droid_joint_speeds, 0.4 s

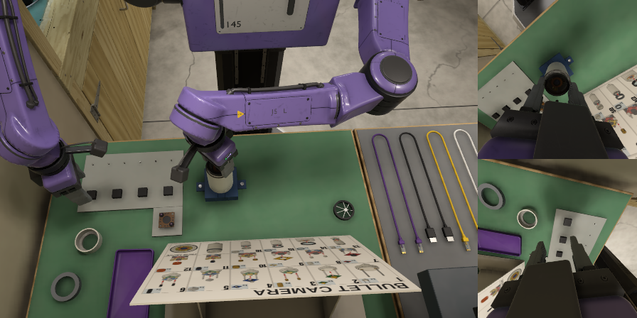R joints 157 32 -11 111 -22 -51 86, 440 -405 121, 0 0 -100, -93 -36 0, 50. L joints 82 -4 98 80 -49 -128 -96, 406 -112 135, -8 9 -99, 73 69 1, 48. Torso joints 766. Base. Camera 746 -87 796, -46 3 -89, 6 100 0

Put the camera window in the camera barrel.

[0.00, 0.00, 0.00, 0.00, 0.00, 0.00, 0.00, 0.47, -0.14, 0.12, 0.08, 0.25, -0.30, 0.11, 0.00, 0.52, 0.001, 0.000, 0.000, 0.000]
